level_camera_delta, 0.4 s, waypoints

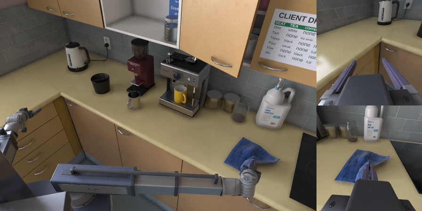R 465 907 628, 48 42 77, 85 0 -53, 2. L -814 915 1035, -18 46 87, 98 0 20, 80. Camera 1906, 0 65 76, 100 0 0

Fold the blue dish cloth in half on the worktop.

R446522530490498507498 L500500500498500499500
